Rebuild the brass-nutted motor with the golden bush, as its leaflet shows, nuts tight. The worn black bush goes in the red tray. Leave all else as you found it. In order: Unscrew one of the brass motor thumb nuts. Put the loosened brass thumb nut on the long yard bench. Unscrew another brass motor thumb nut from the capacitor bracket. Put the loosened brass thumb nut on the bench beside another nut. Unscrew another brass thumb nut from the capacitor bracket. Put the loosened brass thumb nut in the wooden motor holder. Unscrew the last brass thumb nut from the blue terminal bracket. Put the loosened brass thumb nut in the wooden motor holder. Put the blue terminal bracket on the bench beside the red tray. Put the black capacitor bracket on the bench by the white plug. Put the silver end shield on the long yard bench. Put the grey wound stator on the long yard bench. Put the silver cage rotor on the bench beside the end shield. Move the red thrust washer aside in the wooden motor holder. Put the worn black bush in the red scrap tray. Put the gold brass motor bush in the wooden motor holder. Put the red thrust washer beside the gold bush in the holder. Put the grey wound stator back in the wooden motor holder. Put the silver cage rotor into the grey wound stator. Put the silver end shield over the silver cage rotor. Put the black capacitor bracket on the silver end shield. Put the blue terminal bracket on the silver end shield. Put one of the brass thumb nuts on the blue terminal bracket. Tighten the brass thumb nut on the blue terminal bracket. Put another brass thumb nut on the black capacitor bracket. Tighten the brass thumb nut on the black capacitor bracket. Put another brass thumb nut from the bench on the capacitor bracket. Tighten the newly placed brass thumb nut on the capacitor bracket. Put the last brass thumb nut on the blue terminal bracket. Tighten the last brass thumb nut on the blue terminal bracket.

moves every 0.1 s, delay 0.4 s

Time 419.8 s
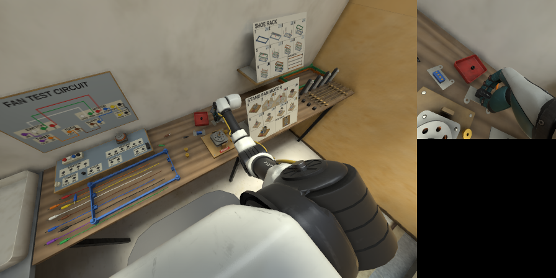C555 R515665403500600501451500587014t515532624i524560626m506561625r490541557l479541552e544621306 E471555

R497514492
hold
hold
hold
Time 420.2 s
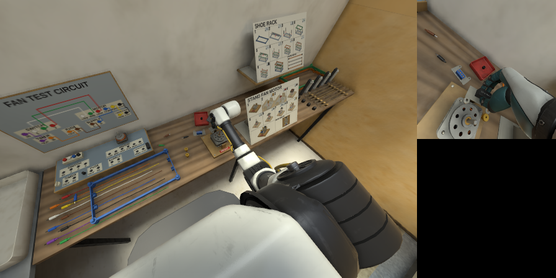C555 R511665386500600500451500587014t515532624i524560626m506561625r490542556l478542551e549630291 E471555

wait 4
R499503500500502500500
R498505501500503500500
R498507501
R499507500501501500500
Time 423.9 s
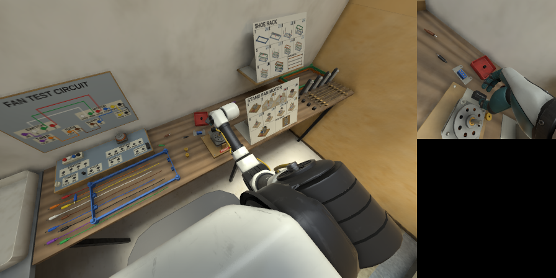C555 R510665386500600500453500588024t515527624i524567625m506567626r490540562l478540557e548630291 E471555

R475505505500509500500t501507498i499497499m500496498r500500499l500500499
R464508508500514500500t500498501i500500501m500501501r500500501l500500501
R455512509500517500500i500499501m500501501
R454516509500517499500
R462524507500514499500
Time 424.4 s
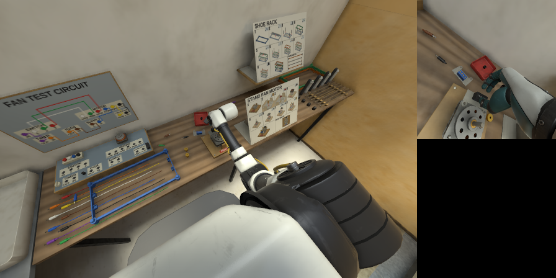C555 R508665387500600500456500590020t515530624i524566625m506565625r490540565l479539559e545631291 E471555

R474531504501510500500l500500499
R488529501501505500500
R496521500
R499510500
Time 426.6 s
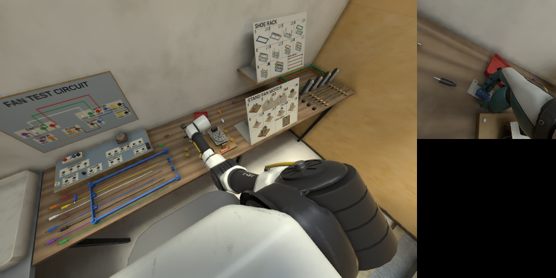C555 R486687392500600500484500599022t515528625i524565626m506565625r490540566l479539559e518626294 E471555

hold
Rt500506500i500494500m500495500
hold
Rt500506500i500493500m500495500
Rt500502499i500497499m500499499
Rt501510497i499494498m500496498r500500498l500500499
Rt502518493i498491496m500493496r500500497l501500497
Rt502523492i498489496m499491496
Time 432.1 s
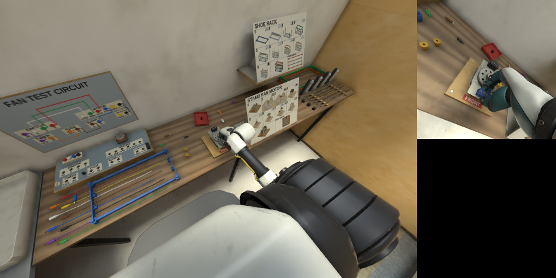C555 R525671360500600500453500588012t516533624i523560626m507560625r490543556l478542551e573630268 E471555

hold
Ri500502500
hold
R499498500m500502501
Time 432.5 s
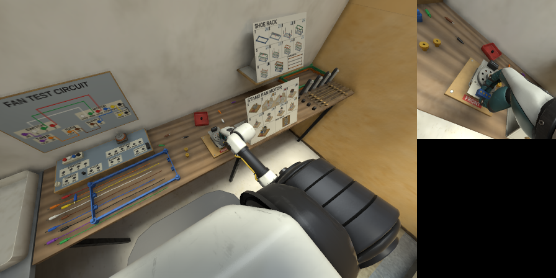C555 R525671360500600500453500588017t515530625i523562626m507562625r490543556l478542551e573630268 E471555

R499493500i500502500m500502500
R499489500i500502500m500501500r500499501l500499501
R499486499i500501500m500499500r500499502
R499488499r500498506l501498505
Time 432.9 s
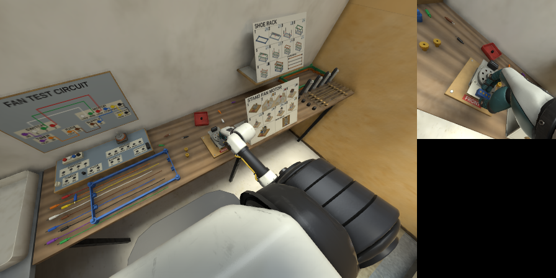C555 R525671360500600500453500588021t515529625i523564626m507565625r490543556l478542551e573630268 E471555

Ri500499500r500499504l501499504
R499499500r500499507l501499506
hold
Rr500499503l500499504
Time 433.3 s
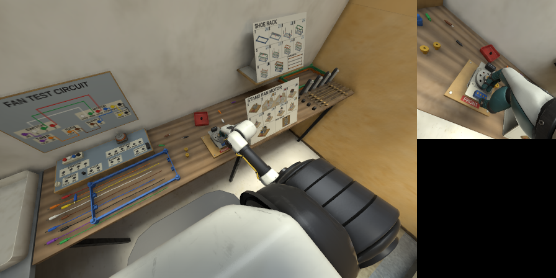C555 R525666360500600500453500588023t515528625i523566626m507566625r490542557l478541552e575629269 E471555

R500500500t500496500i500504500m500504500r500500502
R500496500
R499491502r500500501
R501486510
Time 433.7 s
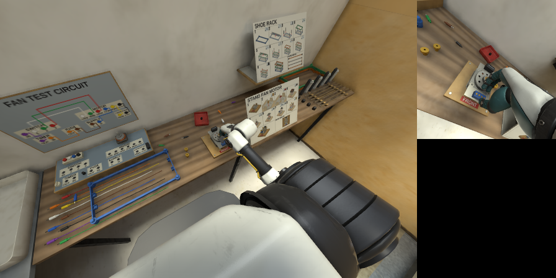C555 R525665360500600500453500588022t515528625i523565626m507565626r490541565l479539558e575629270 E471555

R503485521500499500500
R505493534
R507504543500498500500
R507512547
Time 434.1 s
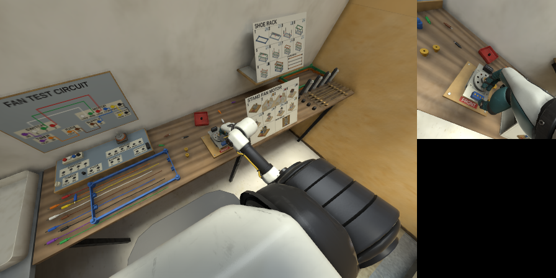C555 R525663361500600500453500588029t515525625i523569626m507569626r490540566l478539560e576628271 E471555

R507516544500498500500
R505523535
R503528523
R501525511
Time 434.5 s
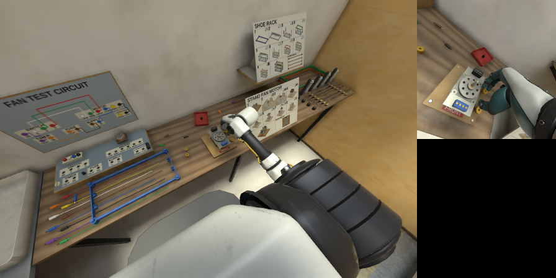C555 R528662377500600499451500587030t515525625i523569626m507569626r490540566l478539560e574625285 E471555

R500518503
R500510500
R499504499
hold
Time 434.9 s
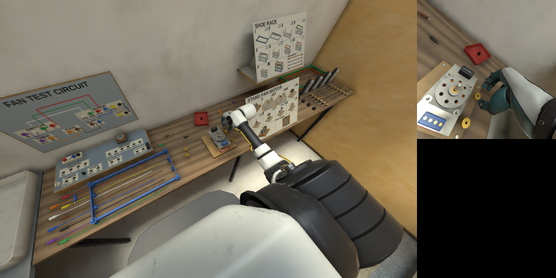C555 R530670388500600499450501587030t515525625i523569626m507569626r490540566l478539560e567625291 E471555

hold
hold
hold
hold
R500505499
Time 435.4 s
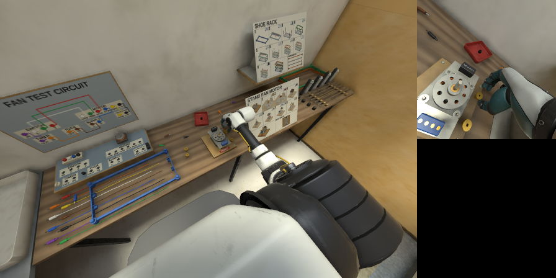C555 R530673388500600500450500587030t515525625i523569626m507569626r490540566l478539560e565626291 E471555

R500510499
R499515499
R499516500
R499514500501500499500
R499511499
R499506499
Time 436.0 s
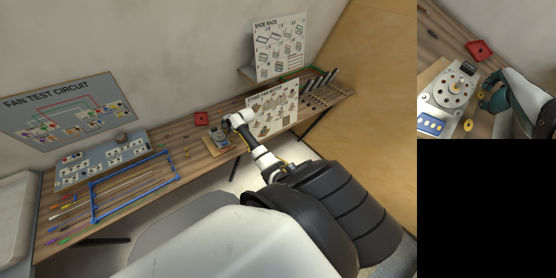C555 R530676388500600499450500587030t515525625i523569626m507569626r490540566l478539560e565626291 E471555

R500503499500500500500
hold
hold
hold
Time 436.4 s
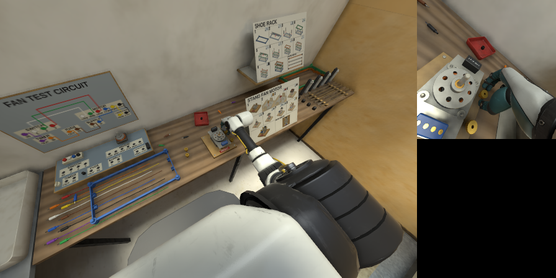C555 R530681388501600500450500587030t515525625i523569626m507569626r490540566l478539560e562627291 E471555

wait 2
Rt500506500i500494500m500494500
hold
Rt500506500i500494500m500494500
Rt500506499i500496499m499497499
Rt501518494i499491497m499491496r500500497l501501498
Rt502522492i499490496m499490495
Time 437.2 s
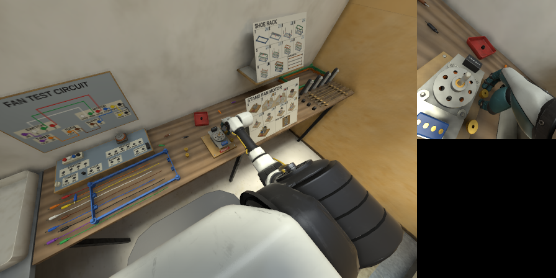C555 R530681388500600500450500587024t515527625i523566626m507566626r490540566l478539560e562627291 E471555

R499497499t502518493r500500497l501500497
R499492499t502518494i498490497m500490496r500500497l501500497
R499484496500497500500t502518494m500489496r500500497
R499476491500492500500t502519493i498489497r500500497l500500498
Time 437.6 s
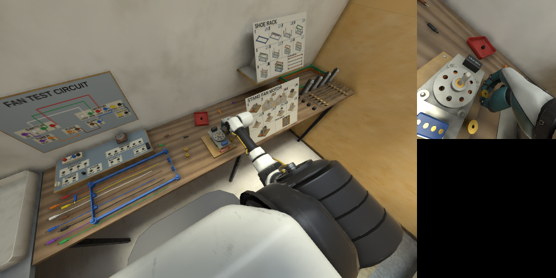C555 R530681388500600500450500587013t515534624i524561625m506562625r490540564l479540558e562627291 E471555

R499474484500487500500t502518494i498490497m500491497r500500497l500500498
R499478480500483500500t501514495i499493497m500493497l500500498
R499484477500481500500t501510497i499494498m500495498r500501497l500501498
R499487477499480500500t501507498i499496499m500496498l500501498
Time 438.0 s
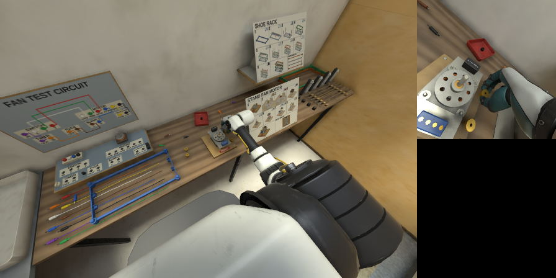C555 R530676387500600500448500585012t515534624i524561625m506562625r490540561l479540555e564627290 E471555

R498489476499480501500t501506498m500497498
R498490476499481501500i499496499r499501499l500501499
R499493479500483500500t500506499m500496499l500501499
R499499485500487500500t501509497i499495498m500495498r499501499
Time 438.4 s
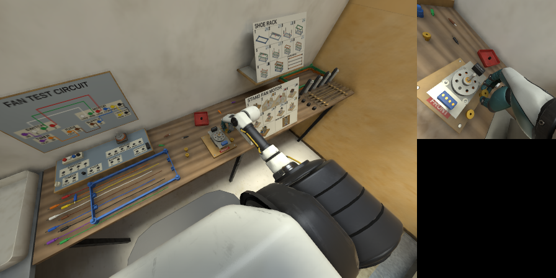C555 R530668380501600501430500571013t515533624i524561625m506562625r490541558l479540553e574623289 E471555

R499503491500492500500t501513496i499493498m500493498r500502499
Ri499494498m500494498
Rt501512497
Rt501511497
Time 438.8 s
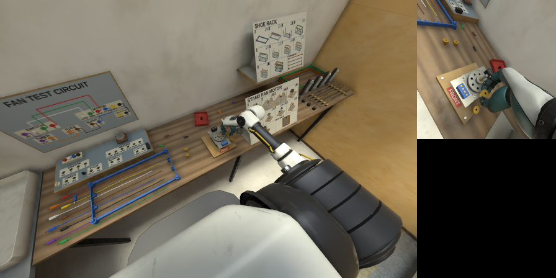C555 R529664371501600501415500552014t515532624i524561625m506562625r490542557l478541551e584618288 E471555

Rt501510497
Rt501509497i499496498m500496498
Rt501507498i499496499
Rt501506498i499497499
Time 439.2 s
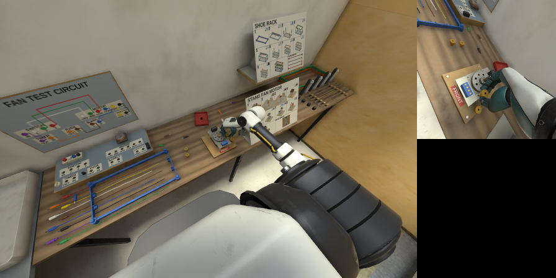C555 R529665370501600501412500548013t515533624i524561625m506562625r490543556l478541551e585617288 E471555

Rt501509497i499495498m500495498
Rt501511497i498494498
Rt501514496i498493498m500494498
R499501499t502518494i498491497m499491496
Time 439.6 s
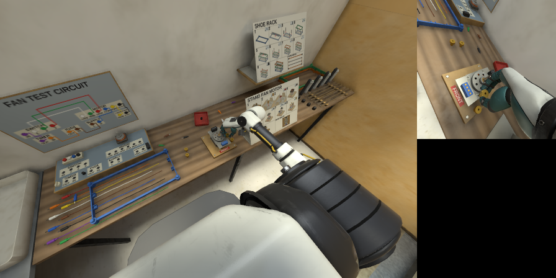C555 R529665370500600501412500548014t515533624i524561625m506562625r490543556l478541551e585617288 E471555

R499504499499500501500
R499507499t502516495i499491497m500492497
R499508499t502514495i499492497
R499507499
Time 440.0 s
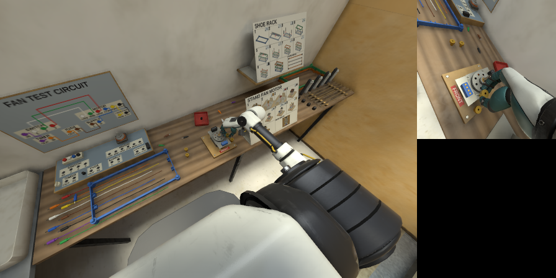C555 R529665370500600501412500548013t515533624i523561625m506562625r490543556l478541551e585617288 E471555

R499505499t501513496i498493498m500493497
Rt501512496m500494497
hold
Rt501512497i499493498m500494498
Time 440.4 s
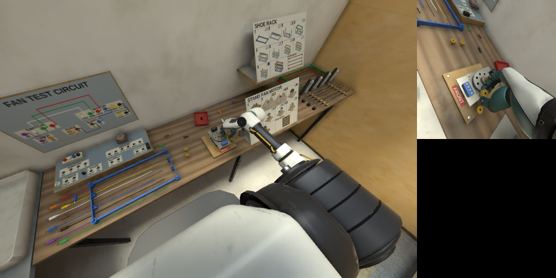C555 R529667369499600500412500548013t515533624i524561625m506562625r490543556l478541551e585617287 E471555

hold
hold
R499500500t502511497i499494498m499495498
R499500500500511499500t501508497i499495498m500496498
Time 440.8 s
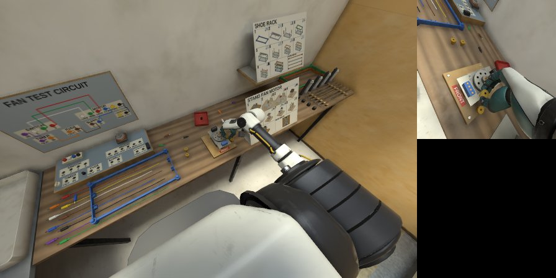C555 R529668369500600500412500548013t515533624i523561625m507562625r490543556l478541551e584618287 E471555

R499501500500529499500t501505498i499497499m500497499
R499501499500542500500t501504499i499498499m500498499
R499501499500549500500t501507498i499496499m500497499r500499501l500500501
R499500499501552499500t502512497i499493498m500493498
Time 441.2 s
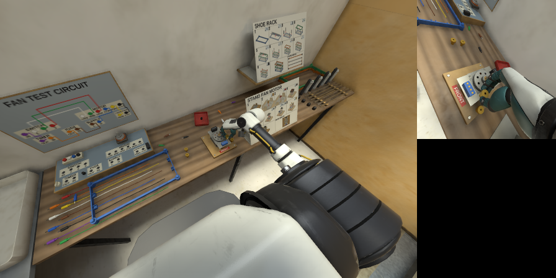C555 R529668370500600500415500552013t515533624i524561625m506562625r490543556l478541551e584618286 E471555

R499500499501555499500t502514496i498491498m500492497
R499500500501557499500i498491497r500501499l500500499
R499501500500559499500t502510497i498493498m499494498
R499501500500562499500t501507498i499495498m500496498
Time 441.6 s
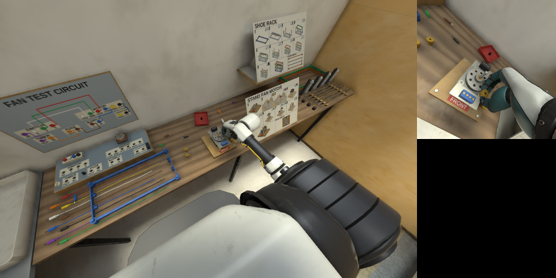C555 R529669369499600499453501588014t515533624i524562625m506563625r490543556l478542552e579625279 E471555

R499501500500563499500t501505499i499497499m500498499
R499501500500563498500t500504499m500499499r500500501l501500501
R499501500499563498500r500499501
R499501500499563499500r500499502
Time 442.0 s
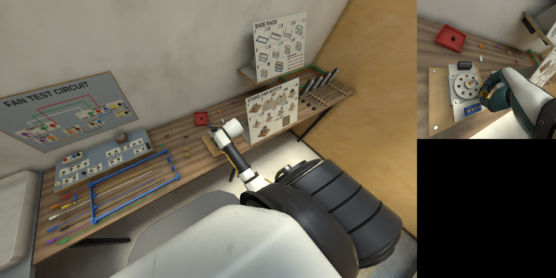C555 R529669370498600500529501596013t516533624i524561625m506562625r490543556l478542551e556635272 E471555

R499500499500552499500t501507498m500497499
R499500499500529499500t502509498i499496499m500496499r499500500
Rt502508498r499501499
Rt501506499m500497499l500500499
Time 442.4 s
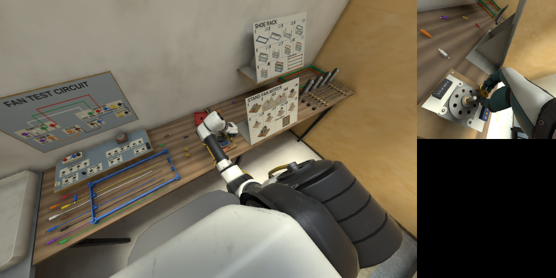C555 R529669370499600500592501539015t515532624i523561625m506562625r490543557l478541552e534634282 E471555

R500500499500500500500t501505499i499497499
Rt501504499m500498499l501500500
Rt501503499l500500501
R500501499500499500500t500501500i500499500m500499500
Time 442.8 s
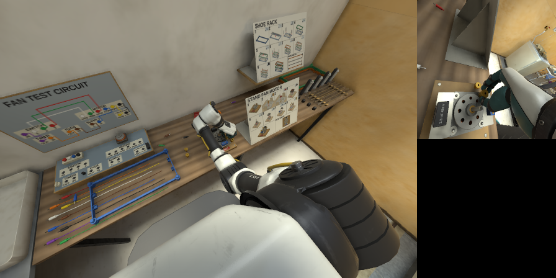C555 R529669370500600500600500503014t515533624i523562625m506562625r490543557l478541552e527629292 E471555

R500500499500496500500t500499500i500501500m500501500l499500500
R499500499500477500500t500497500i500503500m500503500l500500499
R499500499500455500500t500497500i500504500m500504500
R500500498500441500500l501500500
R501499498501437500500t500498500r500500502l501500501
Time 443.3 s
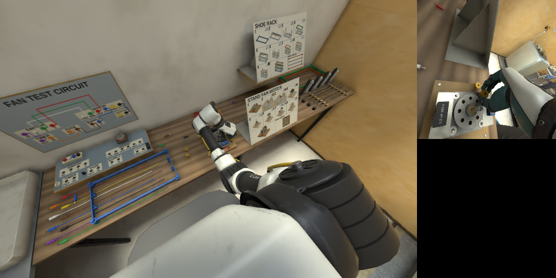C555 R529669370500600500600500504016t515531624i523562625m506562625r489543557l478541552e527629292 E471555

R500499498501437501500r501497504l500500503
R500499499501437501500r500498504l500499503
R500500500501438501500r500499502l501498505
R500501500501439501500r500498503l501498504
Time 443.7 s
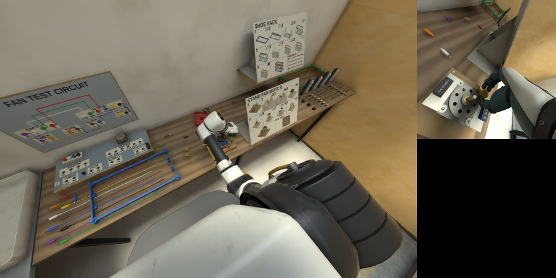C555 R529668370500600499572501569023t515528624i523566625m506566625r489543557l478541552e538635278 E471555

R499501499500442501500r500499503l501499504
R499501499500445501500
R499501500500447501500r500500502
R499501500500449501500r500500502l500500501
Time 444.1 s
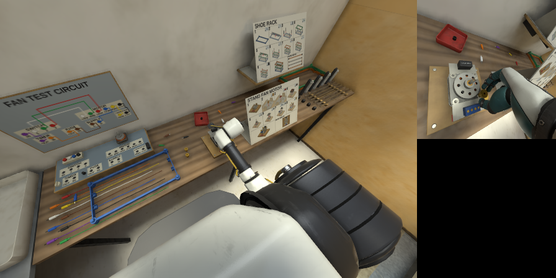C555 R529668370500600500506500600023t515528624i523566625m506566625r490541561l478540556e556635272 E471555

R499500500500452502500
R499499500500467502500
R500499500499484501500
R499500500499496501500
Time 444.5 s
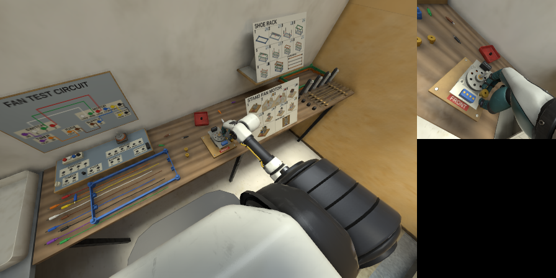C555 R529669369501600500437501577023t515528624i523566625m506566625r490540564l479539559e578625278 E471555

hold
hold
R500501500500501500500t500501500i500499500m500499500
R500501500500504500500t501514496i499493498m500493497r500501499l501500499
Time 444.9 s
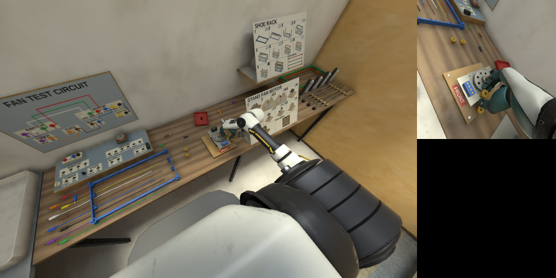C555 R529669369500600500412500547024t515528624i523566625m506566625r490540565l478539559e584618287 E471555

R499501499500519499500t500504500i500496500m500495500r500500501l501500500
R499501499500536499500t501516495i499492498m500493497r500500499l500500499
R498501498500547500500t504532485i498484494m499485493r500500497l500500498
R499501499500551500500t506542476i497479490m499480489
R498501500501553499500t506536481i497481492m499483491r500500497l501501497
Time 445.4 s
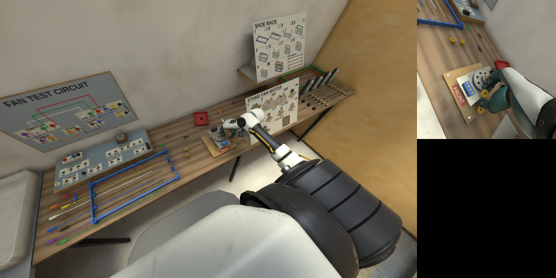C555 R529669370499600500413500549019t516531624i523564625m506565625r490540565l478539559e584618287 E471555

R498500500501555499500t506533483m499482492r500500497
R498500500500558499500t505529487i497485495m498486494l501501498
R499501501500561499500t505522491i498489496m499489496r500500497l500500498
R499501500500562498500t504517494i498491497m499492497l500500498
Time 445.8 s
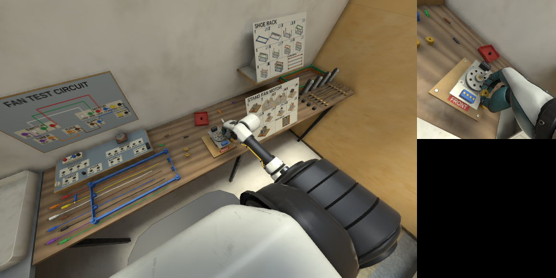C555 R529669369499600499453500588011t514535623i524561625m506562624r490540563l479539557e577626277 E471555

R499501500499563498500t503512496i498494498m500495498r500501497l500500498
R499501501499563499500t502508498i498496499m500498500l500501498
R499501501499563499500t501506498i499497499m500499500l500501498
R499501500499561499500t501508498i499496499r500501499
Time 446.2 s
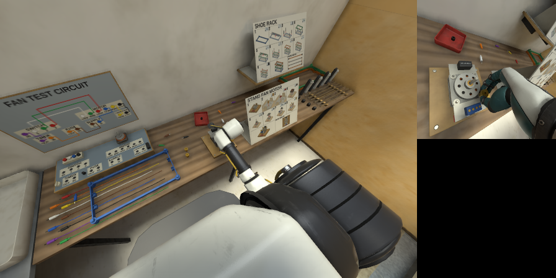C555 R529669370498600500530501595011t515535623i524561625m506561624r490540560l479540555e552636272 E471555

R499500500499542498500t502510497m500497499l500501499
Rt502514496i499493498m500495498r500501499
Rt503515495r499501499
R500500499500500500500t503516495i499492497m500493497r499502499
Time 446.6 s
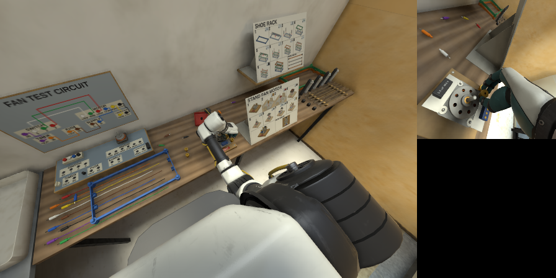C555 R529669370498600501592501540014t516533624i523562625m506561625r490541557l478541552e532633284 E471555

Rt503515496i498492498
Rt502508498i499496499m500497499r500501500
Rt500501500i499500500m500500501r500499500
R500501499500488500500t500498500i500502500m500502500
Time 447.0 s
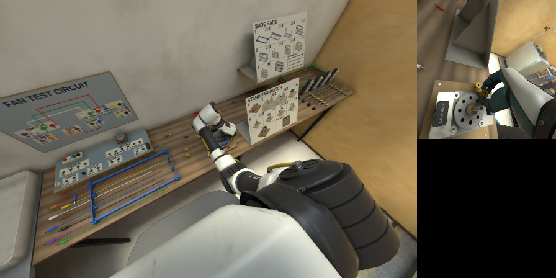C555 R529669370500600500600500504013t515533624i524561625m506561625r490542556l478542551e527629292 E471555

R500500499500466501500t500497500i500504500m500504500r500499500
R500500498500447501500
R500499498500439500500i500502500
R500499498500437500500
R500500499501436500500t500499500r500499502l500499501
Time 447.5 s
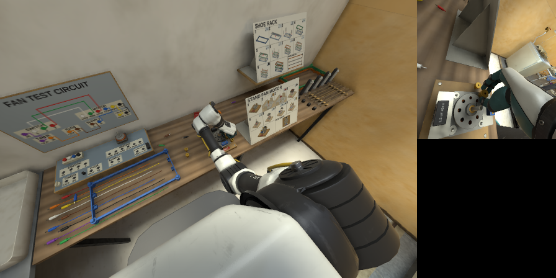C555 R529669370500600500600500509015t515532624i524562625m506562625r490542556l478542551e527630291 E471555

R500500499501437501500t500498500r500499506l501498505
R499501499501438501500i500501500
R499501499500440501500r500499504
R499502499500444501500t500499500r500499503l500500502
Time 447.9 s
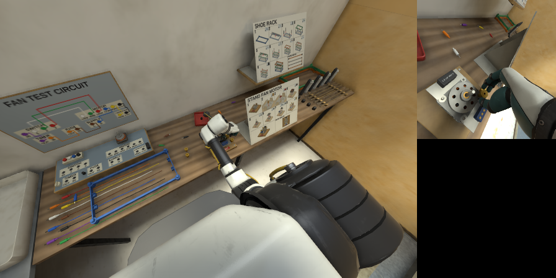C555 R529668370500600499565501576021t515530624i524565625m506566625r490542556l478542551e540636277 E471555

R499502500500447501500m501501500r500499503l500500502
R499502500500448501500r500500502
R500501500499450502500r500500502l500500502
R500500500499458502500
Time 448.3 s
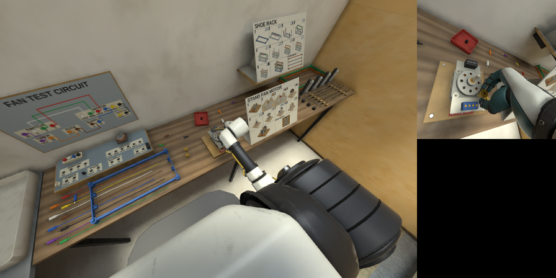C555 R529668370501600500486501599023t515528624i524566625m506566625r490541562l479540556e566632273 E471555

R499499500500476502500
R498499500500491501500l501499501
hold
R500501500
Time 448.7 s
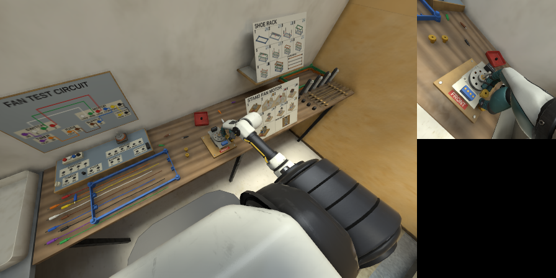C555 R529669369501600500420501560024t515528624i524566625m507566625r490540565l478540558e583619285 E471555

Rt500503500i500497500m500497500
Rt500504500i500495500m500495500
R499500500500502500500
R499501499500516500500t501509498i499496499m499496499l500500499
